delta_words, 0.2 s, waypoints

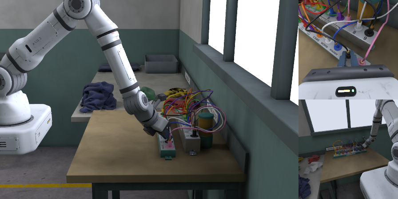R 70 506 1292, 52 73 46, 66 0 -75, 13. Camera 1420, 0 27 96, 100 0 0

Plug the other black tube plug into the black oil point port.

R left 1 down 21 tipnear 1 tipleft 2 close 13
